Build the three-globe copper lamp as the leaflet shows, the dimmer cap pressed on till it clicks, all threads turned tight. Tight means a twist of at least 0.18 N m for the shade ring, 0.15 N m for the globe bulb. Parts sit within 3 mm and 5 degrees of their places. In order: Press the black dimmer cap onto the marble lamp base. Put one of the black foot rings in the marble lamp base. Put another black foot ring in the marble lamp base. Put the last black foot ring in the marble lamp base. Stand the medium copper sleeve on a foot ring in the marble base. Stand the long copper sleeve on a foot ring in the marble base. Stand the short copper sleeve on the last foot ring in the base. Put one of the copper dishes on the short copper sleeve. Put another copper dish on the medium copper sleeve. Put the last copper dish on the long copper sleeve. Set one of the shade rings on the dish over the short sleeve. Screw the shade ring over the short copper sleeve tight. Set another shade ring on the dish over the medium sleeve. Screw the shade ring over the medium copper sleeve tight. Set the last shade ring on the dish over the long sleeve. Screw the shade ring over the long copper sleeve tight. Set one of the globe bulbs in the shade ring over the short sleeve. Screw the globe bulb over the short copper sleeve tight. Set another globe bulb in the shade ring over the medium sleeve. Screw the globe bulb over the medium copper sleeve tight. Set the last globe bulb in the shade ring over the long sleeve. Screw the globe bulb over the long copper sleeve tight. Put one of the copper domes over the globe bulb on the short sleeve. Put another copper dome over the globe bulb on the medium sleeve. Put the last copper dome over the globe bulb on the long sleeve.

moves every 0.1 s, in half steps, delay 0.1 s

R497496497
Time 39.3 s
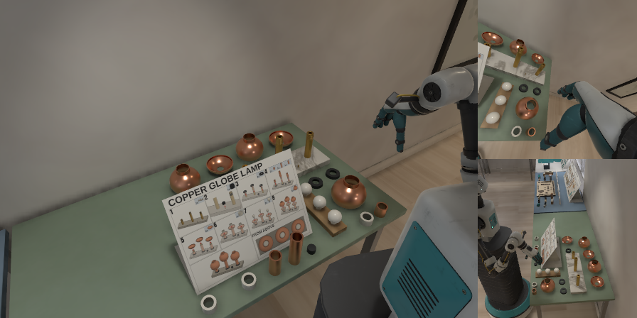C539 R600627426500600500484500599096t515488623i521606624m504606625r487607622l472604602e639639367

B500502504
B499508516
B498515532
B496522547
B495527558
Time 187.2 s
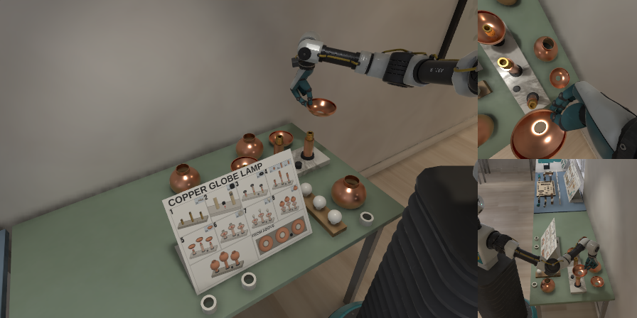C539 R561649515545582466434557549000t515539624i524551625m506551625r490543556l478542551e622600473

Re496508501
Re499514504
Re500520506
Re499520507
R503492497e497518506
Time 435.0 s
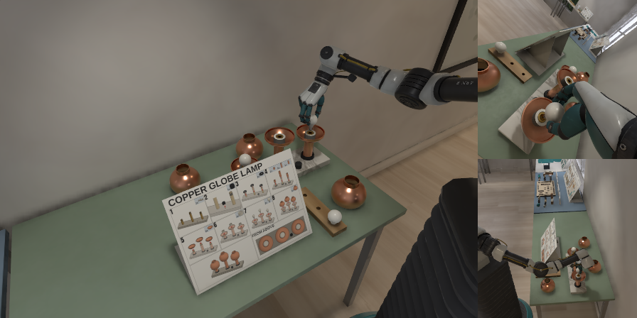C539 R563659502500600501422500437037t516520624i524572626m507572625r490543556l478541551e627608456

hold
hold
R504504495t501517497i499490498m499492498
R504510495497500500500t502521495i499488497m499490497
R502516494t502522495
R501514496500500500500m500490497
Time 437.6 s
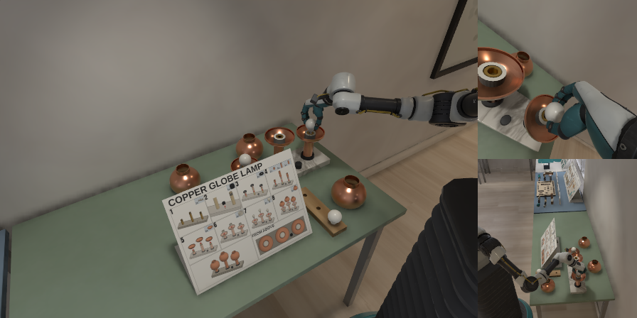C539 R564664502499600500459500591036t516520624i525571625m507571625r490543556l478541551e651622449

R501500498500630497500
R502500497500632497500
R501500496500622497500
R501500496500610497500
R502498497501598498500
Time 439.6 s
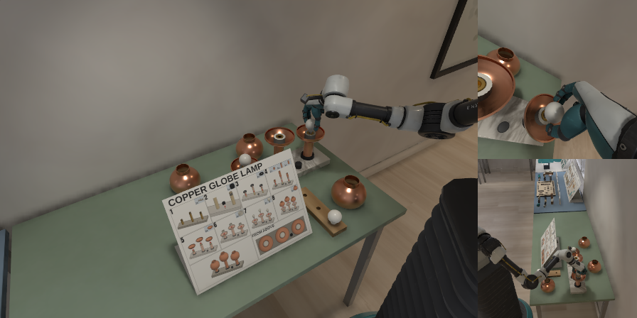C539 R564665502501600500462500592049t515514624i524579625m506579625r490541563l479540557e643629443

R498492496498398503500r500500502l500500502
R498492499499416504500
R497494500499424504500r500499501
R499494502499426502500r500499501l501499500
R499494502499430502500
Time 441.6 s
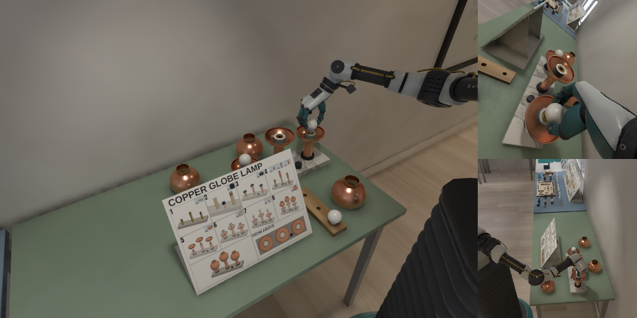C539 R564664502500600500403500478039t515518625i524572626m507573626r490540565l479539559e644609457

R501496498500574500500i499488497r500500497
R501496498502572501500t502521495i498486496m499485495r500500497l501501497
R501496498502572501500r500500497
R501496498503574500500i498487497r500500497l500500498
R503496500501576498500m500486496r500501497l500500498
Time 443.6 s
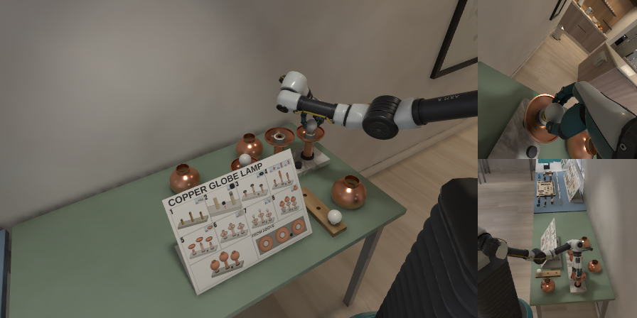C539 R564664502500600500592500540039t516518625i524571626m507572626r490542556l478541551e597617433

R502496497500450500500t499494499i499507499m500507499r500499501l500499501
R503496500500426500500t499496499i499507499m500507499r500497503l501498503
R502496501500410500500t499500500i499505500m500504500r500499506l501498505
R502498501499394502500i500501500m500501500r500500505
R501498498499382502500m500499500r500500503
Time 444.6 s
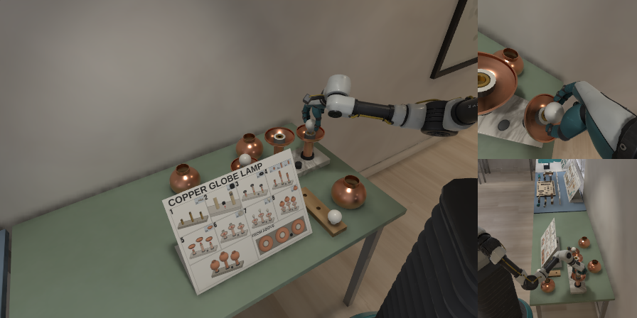C539 R564665502501600500455500590050t515514625i524579625m507579625r490540564l478539559e646627445

R498492496498406503500
R497494498498418503500
R497494500498424503500
R500496503499428502500
R500494503499430502500
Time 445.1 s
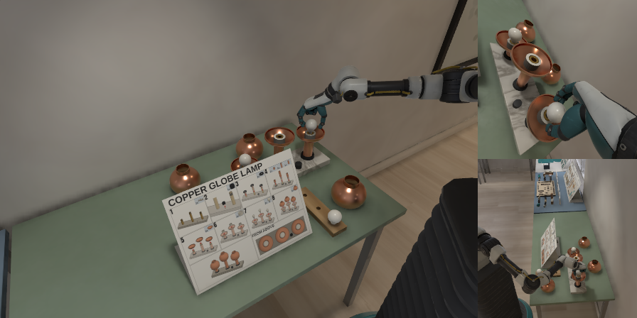C539 R564665501501600500405501532050t515514625i524579625m507579625r490540566l478539560e658608457

R500496500499432502500
R498494499499428502500
R500496497502424501500
R500496497502420501500
R501496496500424500500t500505500i500495500m500495500
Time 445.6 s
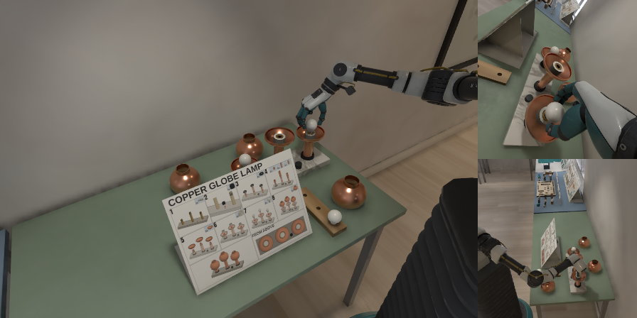C539 R564665502500600500404500473050t515514625i524579625m507579625r490540566l478539560e647609457

R499496494500434500500
R500496493500454500500t500505500i500495500m500495500
Rt499500500i500496500m500495500
Ri500496500m500495500
Ri500496501m500494500
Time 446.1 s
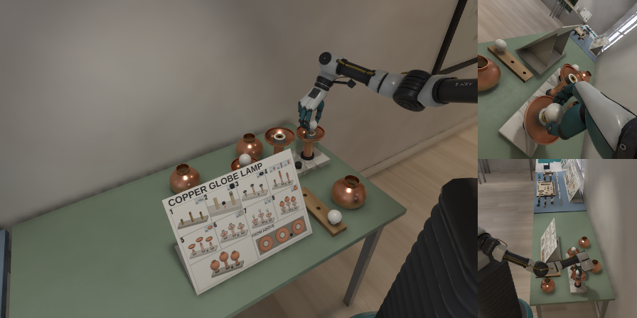C539 R563665502499600499422499437041t516516625i524573625m507572626r490540566l478539560e626609455

Ri500499500m500500499
R502496497t500509498i499498499m499496498r500500499l501500499
Rt501518497i499494498m499492497r500500497l501500497
R502496497500502500500t501523495i499490498m499488497
R502494497500518500500r500500497l501500497
R504494498501540498500t501522495i499489498m500488496r500500497l501500497
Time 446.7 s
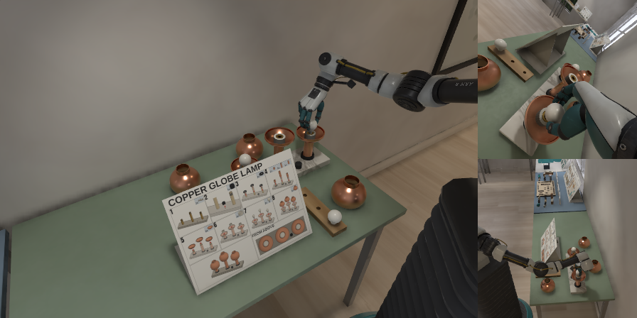C539 R563665502500600499422499438037t516519624i524571625m506571625r490540563l479539557e626609455

R504494498503560500500
R504494498502574501500r500500497l500500498
R504496498500580500500
R504496498500578500500t501522495r500501497l500501498
R504496498500574500500
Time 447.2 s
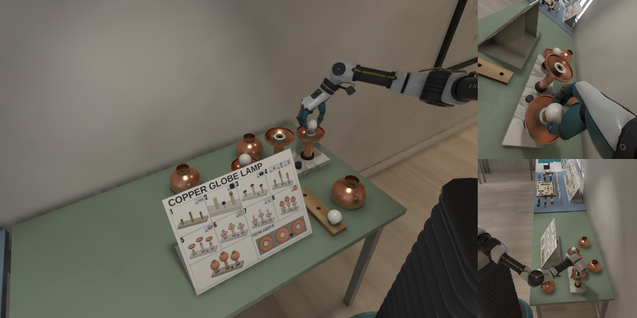C539 R563665502500600500402500482037t515519624i524571625m506571625r490540559l479539554e648609457

R504496498500572500500
R503494500500572500500r500501499l500501499
R504494498501574498500
R504496498501576498500
R504496498501578498500t503521495r499501499l500501499
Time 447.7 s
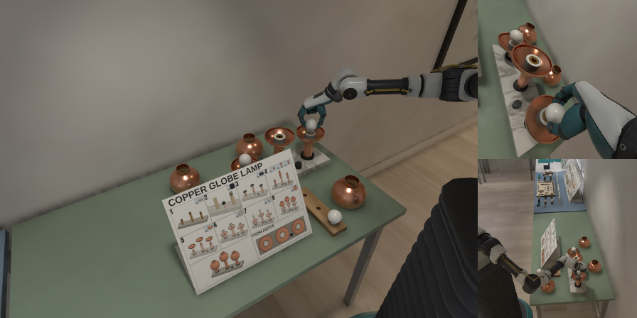C539 R563665502500600499409500541037t514519624i524571625m506571625r490541557l479541552e658607457

R504496498501590498500
R504496498501612498500
R504496498501626498500
R504496498500632497500
R504496498500632497500
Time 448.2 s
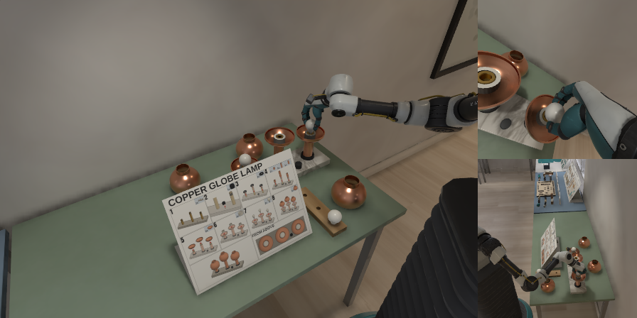C539 R564665502498600499469500595037t516519624i524571625m506571625r490542556l478542551e645628444

R502496497499632494500
R504496495499620494500
R502494494500608497500
R504494495500598497500
R502494494500580497500
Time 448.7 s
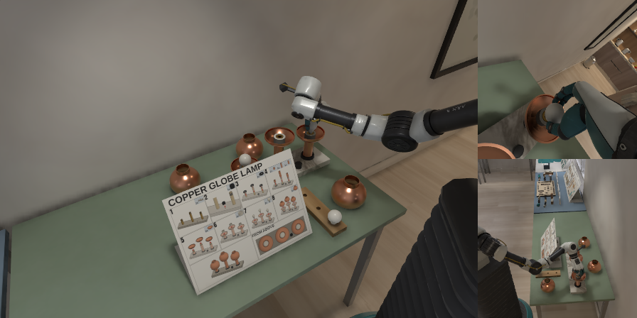C539 R564665502499600500566501575036t516519624i524570625m506570625r490542556l478542551e611628433

R503494492500560497500t501517497i499492498m500492498r500501500
R502494494500532500500t500506499i499497499m500497499
R502494494500508500500t500499500i500501500m500501500r500499500
R502494494500480500500t500497500i500503500m500503500r500499500
R502494497500458500500t500495500i500504500m500504500
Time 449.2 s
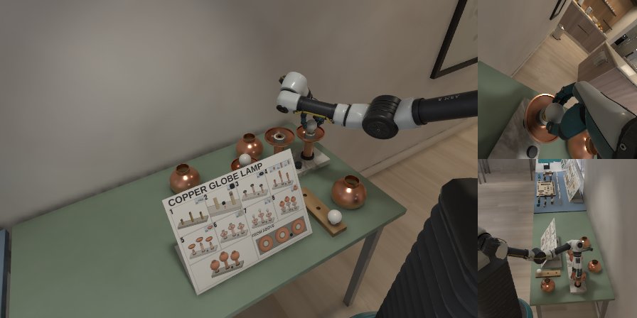C539 R564665502500600500592500540039t516518624i524572625m506572625r490542556l478542551e597617433

R502496497499432502500t499495500i500507500m500507500r500500503l500498504
R503496500499414502500t499499500i499506500m500505500r500499504l500499503
R503498500500398500500i499503500r500499507l501498506
R503496500502386501500l501500503
R501496498502378501500r500500504l500500503
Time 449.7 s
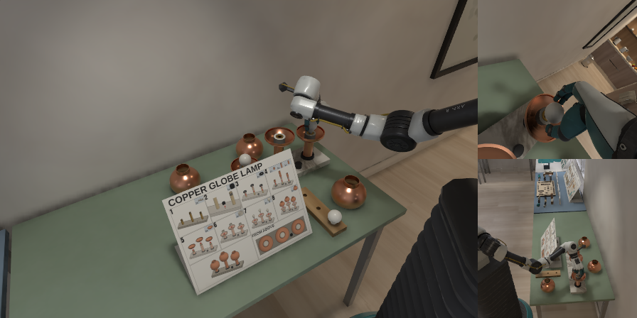C539 R564665502500600499554501584050t515514624i524579625m506579625r490541561l478540555e615630433

R501494498500372503500r500500502l500500502
R500496497499372502500r500500502
R498496496499372502500
R498496496499380502500l501500501
R498494496498398503500
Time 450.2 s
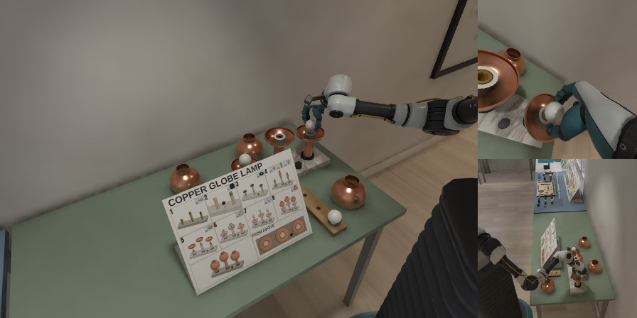C539 R564665502501600500452500588050t515514624i523579625m506579625r490540566l478540558e650625447

R498494499498416503500
R498494499499422502500
R499494502499426502500
R499494502499430502500
R500496500499432502500
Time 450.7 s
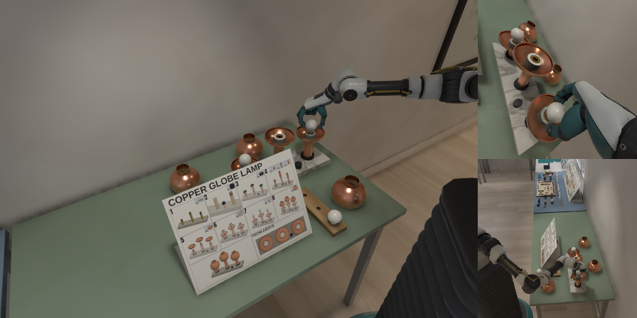C539 R564665501501600500405501530050t515514624i523579625m506579625r490541566l479540559e658607457

R501496498499430502500
R500496497499424502500
R500494497502420501500
R499496494502422501500t500505500i500495500m500495500
R499496494500432500500
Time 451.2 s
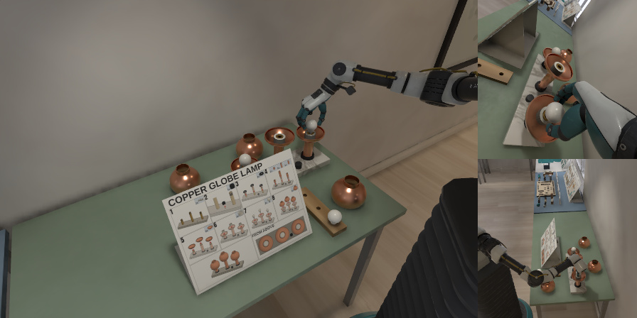C539 R564665502500600500405500470050t515514624i523579625m506579625r490541566l479540559e644610457

R499496494500448500500t500505500i500495500m500495500
R500496493500470500500t500501500i500495500m500495500
R504496495501494498500t499500500i500495500m500495500
R504496498501522498500t499500500i500495500m500495500
R506496499501544498500i500498500m500499500
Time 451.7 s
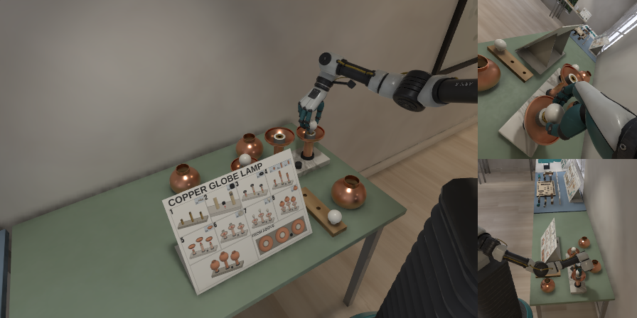C539 R563665502499600499422499438040t516516625i523571625m506571626r490541566l479540559e626609455

R507496500501564498500t500509499i500498500m500497499
R506496499501576498500t502517497i499494498m500493497r500500497l500500498
R504496501500580500500t503523495i499489497m499488496
R503496500502578501500r500500497l500500497
R502496497502574501500r500500497
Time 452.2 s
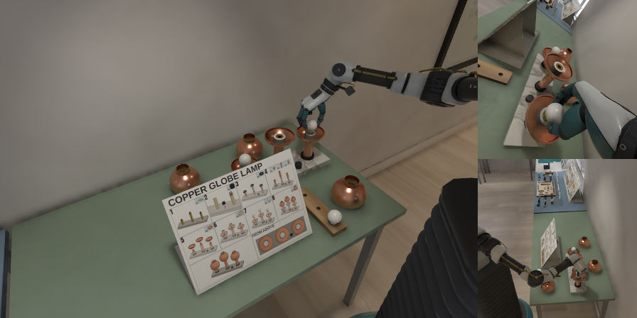C539 R564665502501600499401501484037t515519624i524571625m506572626r490541564l479540557e648609457

R502496497502572501500t502519496i498488497m500487496l501501498
R502496497500572500500r500500497l501501498
R502496497500574500500
R502496497501576498500r500501497l500500498
R502496497503578500500
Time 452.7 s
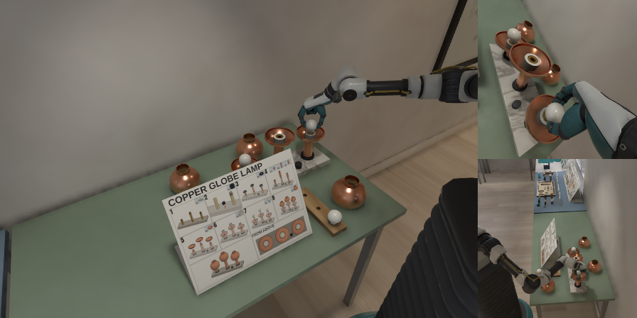C539 R563665502500600499410500544037t515519624i524571625m506571626r490540560l479541554e658608457

R504496498501594498500r500501497l500500498
R504496498501614498500
R504496498501628498500
R502496497501634498500m500489496r500501499l500501499
R502496497501632498500
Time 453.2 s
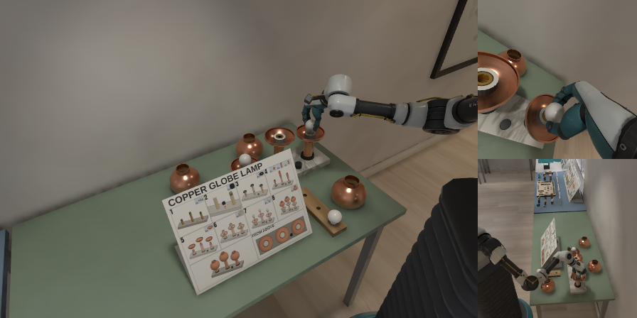C539 R564665502499600499473501596036t517519624i524571625m506571626r490542557l479541552e644629443

R504496495500630497500
R504496495501618496500
R504494495501606496500
R502494494502596497500t500521495r499501500
R502494494501578498500
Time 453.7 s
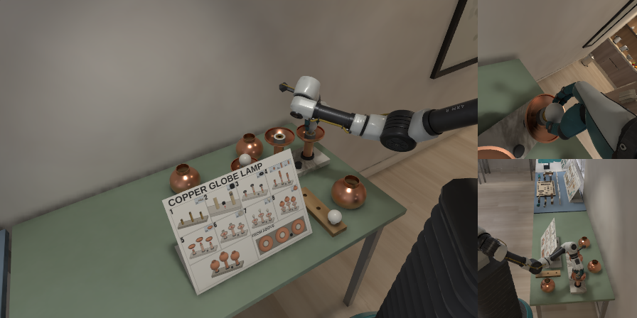C539 R564665502499600499569501573036t517519624i524570625m507570625r490542556l478542551e609627433

R502494494501556498500t500513498i499493499m499493498
Rt500503500i500498500m500498500r501500500
R504494495500502500500t501498500i500501500m500501500r501499500
R502494497500476500500t501496500i500503500m500503500
R502496497500454500500t500494500i500506500m500507500r500499501l500500501
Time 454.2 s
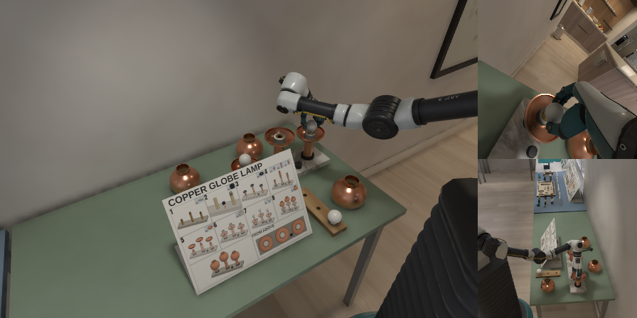C539 R564665502500600499591500541039t517518625i524572626m507572626r490543556l478542551e597617433

R501496498502428501500t499496500i500506500m500507500r500499502l500499504
R503496500502412501500t498499500r500499506l500499503
R503496500502396501500t498501500m500501500l501498505
R503496500500384500500t499502500l500500503
R501496498500374500500r499500502l500500503
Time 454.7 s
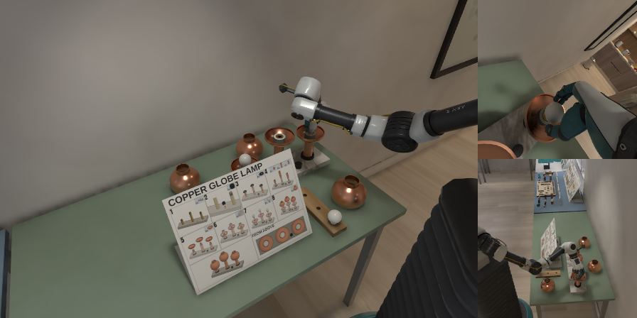C539 R564665502500600500551500586051t515513625i524579626m506580626r491541561l478540555e616631433

R501496498499372502500r499500502l500500502
R500496497499372502500
R498496496499370502500r500500502
R499494494498384503500l501500501
R498494496499402504500
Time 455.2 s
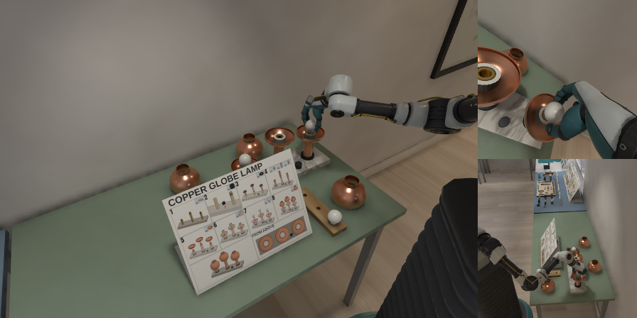C539 R564666502502600500449501586049t515515625i524579626m506579626r490541564l478540558e650624448

R498494499499418504500r500499501l500499501
R497496500499424502500
R499494502499428502500
R499494502499430502500
R502494501499432502500
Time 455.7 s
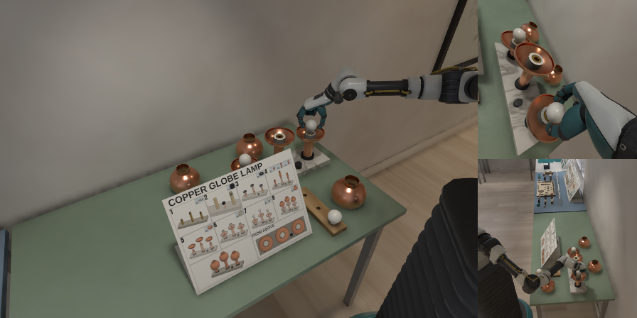C539 R564665501501600500404501528049t515515625i524579626m506579626r490540566l478539560e657607457

R501496498500428500500
R500496497500424500500
R498496496500420500500
R499496494499424502500t500505500i500495500m500494500
R499496494500434500500
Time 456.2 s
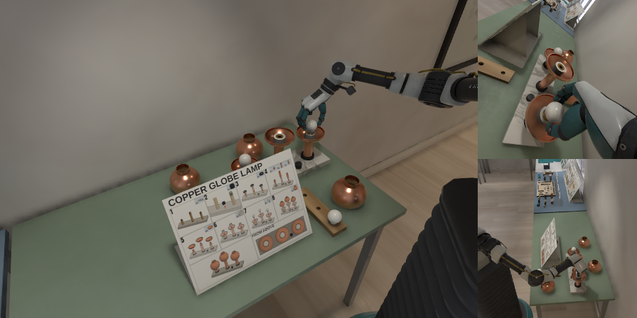C539 R564665502500600500406500467049t515515625i524579626m506579626r490540566l478539560e642610457

R502496494500452500500t500505500i500495500m500494500
R500494493500474500500t499500500i500494500m500494500
Ri500494500m500494500
R504496495i500494500m500499499
Rt500506499i499499499m500497498
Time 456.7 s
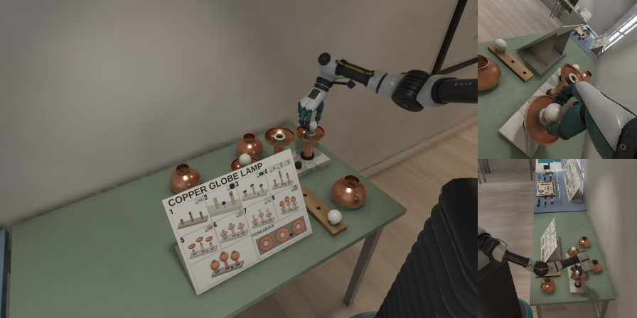C539 R563665502499600499422499437040t516516625i524571626m506571626r490540566l478539560e625609454

Rt500515498i499496499m500494498r500501498l501501498
Rt501523496i499492498m500489497r500500497
Rt502524494i499489497m499488496r500500497l501501497
Ri499488497m499487495r500500497
R502494497501510498500m499487496r500500497l501500498
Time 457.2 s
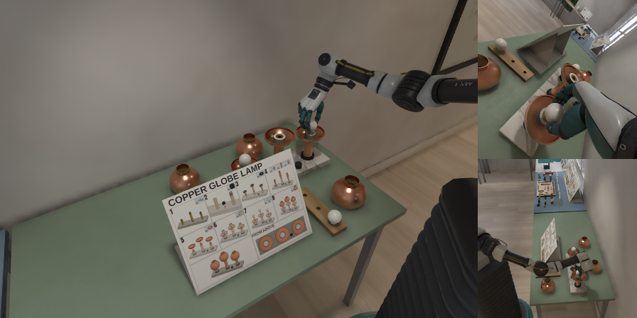C539 R563665502500600499422499437037t515519625i524570625m506571626r490540563l479540557e625609454

R502494497501528498500r500500497l500500498
R504494498503548500500t501523495r500500497l500500498
R506494499502566501500
R506494499500576500500r500501497l500501498
R504494498500580500500
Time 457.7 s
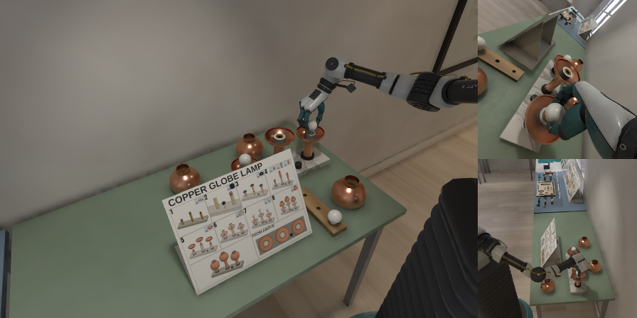C539 R563666502500600500408500461036t516519624i524570625m506570626r490540559l479540554e640611456

R504496498500578500500
R504496498500574500500r500501499l500501498
R504496498500570500500
R504494498501570498500
R504494498501574498500t502523495r499501499
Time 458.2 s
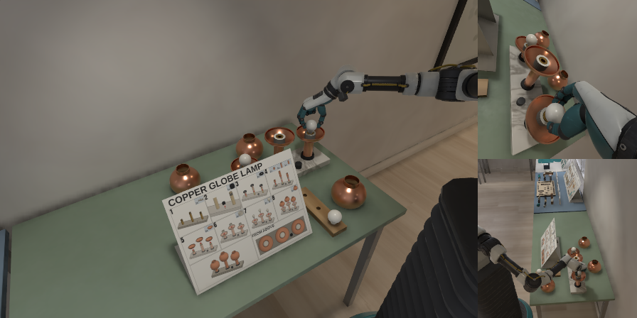C539 R563666502500600499403500523036t515519624i524570625m506570626r490542557l478542551e657607458

R504496498501578498500
R504496498501584498500
R504496498501600498500
R504496498501618498500
R504496498500630497500
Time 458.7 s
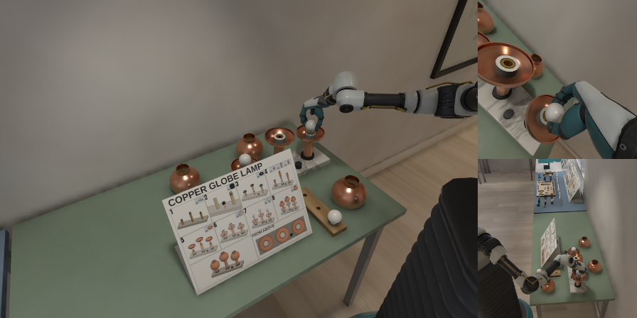C539 R563666502499600499439500579036t515519624i524570625m506570626r490542556l478542551e654620450

R505496496500632497500
R504496495500630497500
R504496495500628497500
R504496495500618497500
R502494494500608497500
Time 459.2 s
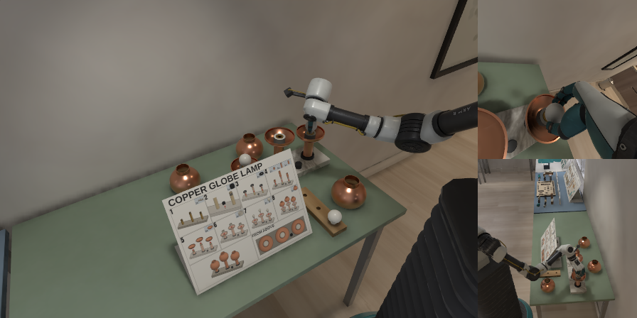C539 R564666502498600500541501591036t516519625i524570625m506570626r490542556l478542551e621632434

R502494494500590497500
R502494494500574497500
R502494494498548499500t501513498i499494499m500493498
Rt500501500i500499500m500499500
R502494494500496500500t500498500i500502500m500502500
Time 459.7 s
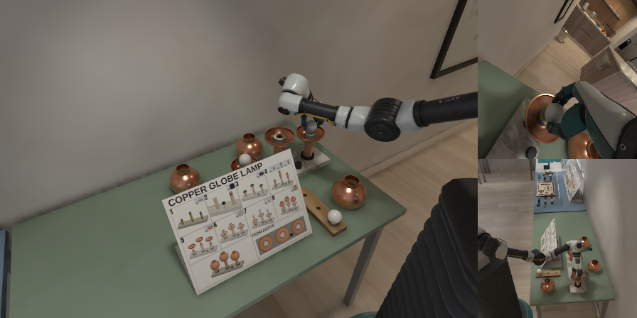C539 R564666502500600500591500542036t515518625i524570625m506570626r490542556l478542551e598617433

R502494494500472500500t500496500i500504500m500503500
R501496496500446500500t500494500i500508500m500508500r500499502l500499501
R501496498500424500500t500496500i499507500m500508499r500499504l500498504
R503496500500408500500t500500499m500505500l501497504
R503496500499394502500t500502500i499501500m500501500r500499506l501499505
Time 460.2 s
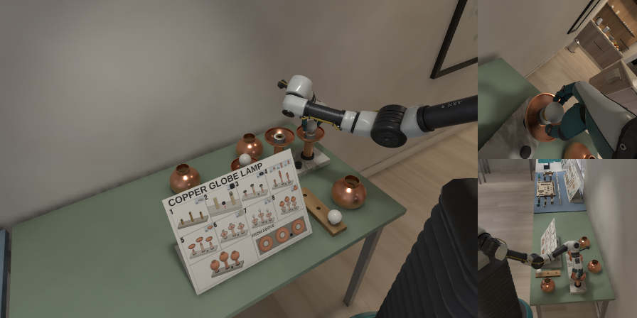C539 R564666502500600500575500566051t515512625i524578626m506578626r490541558l478541552e606625432

R503498500499380502500
R501496498500374503500i500499500r500499505l501500503
R500496497502372501500r500500502l500500502
R501494496500372503500r500500502l500500502
R501496496499372502500
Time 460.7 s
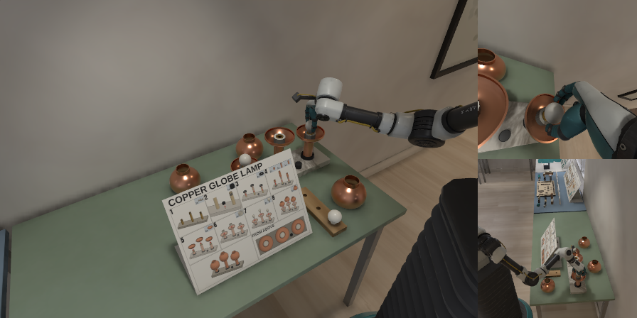C539 R564666502501600500486500599050t516514625i524579626m506579626r490540565l479539558e639631440

R498494496499386502500
R497494498498406503500
R497494498498420503500
R500494500499424502500
R500496500499428502500
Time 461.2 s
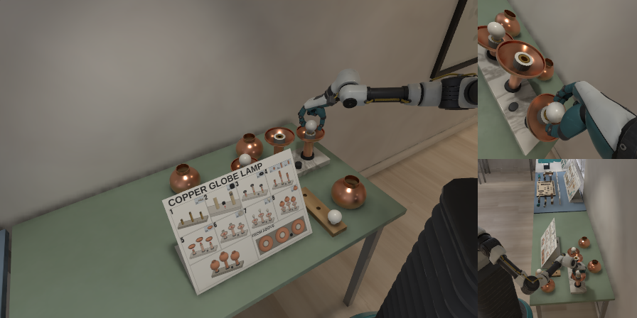C539 R564666501501600500413501549050t516514625i524579626m506579626r490540566l478539559e658611455

R500496503499430502500
R499496502499430502500
R500494500499428502500
R500494497500424500500
R501496496500420500500t499501500i500499500m500498500
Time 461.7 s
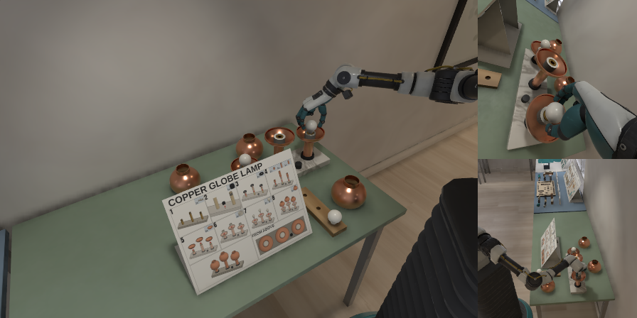C539 R564666502500600500400500491050t516514625i524579626m506579626r490540566l478539559e650608457

R499496494500426500500t499505500i500495500m500494500
R499496494500436500500i500495500
R500496493500456500500t500505500i500495500m501494500
Rt500500499i500494500m501494500
R504496495501506498500i500494500m500494500
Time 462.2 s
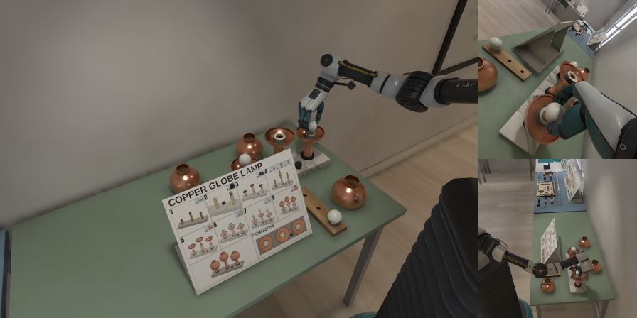C539 R563666502499600499421499439041t515517625i524574626m506573626r490540566l478539559e626609455

R504496498503530500500i500494500m500499500
R507496500503554500500t500509499i500498499m500497498
R507496500501570498500t502518498i499496498m500493497r500500497l501500498
R506496499500580500500t503524495i498491497m499489495
R503496500500580500500i498488498m499487496r500500497l501501497
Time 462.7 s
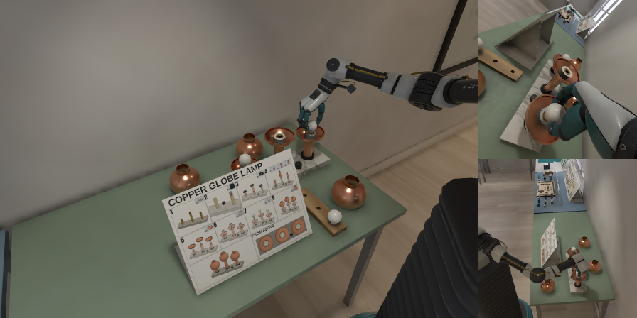C539 R563666502500600500407500464038t514518624i524571625m507572626r490540565l478539559e641611456

R502494497500576500500t503520496r500500497
R501494498500572500500i499488497m500487496l501500498
R501494498502572501500r500500497l500500498
R502494497502574501500l500500498
R502494497502574501500r500501497l500500498
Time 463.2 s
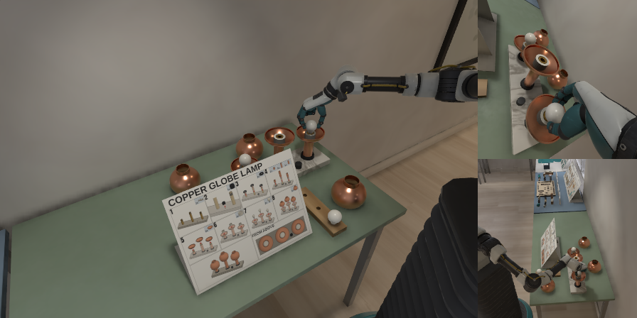C539 R563666502500600499403501526037t515519624i524571625m506571626r490540561l479540555e657607457

R502494497501576498500
R502496497501584498500r500501498l500501498
R504496498501604498500
R504496498503622500500
R504496498501630498500r500501499l500501499
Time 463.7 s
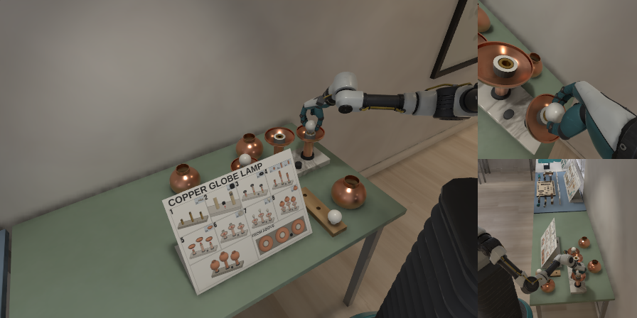C539 R564666502500600499442501581037t516519624i525571625m506571626r490541558l478541552e653621449

R502494497501622498500
R502494497502594497500
R505494496502572497500t507520496r500501499
R505494496501564498500t511520496i497489498
R505492496501566498500t514520496
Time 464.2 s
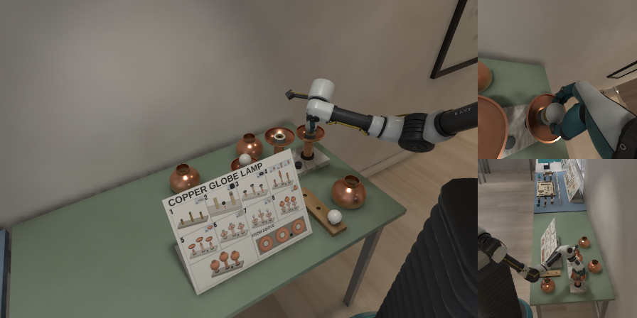C539 R564666502499600499525501597035t508520624i525570625m507571626r490542557l478542551e626633435

R501492496501566498500
R497492498501566498500t516520496i497488497m500491497
R494492498503568500500
R492492501503568500500t518518496i497487496
R490492503503568500500
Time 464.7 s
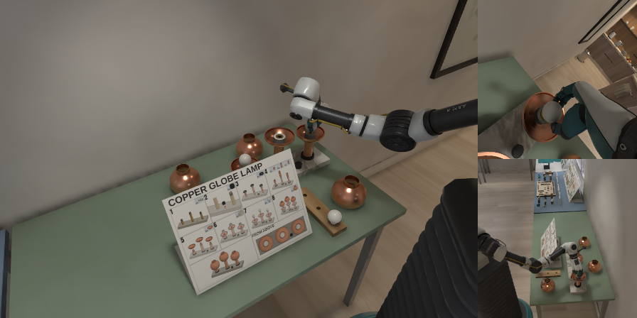C539 R566666501500600499571501570030t507523623i524570626m507566624r490543556l478542551e609627432

R492490504503558500500
R494488505503536502500
R492488507503516502500t509515497i500490498
hold
hold
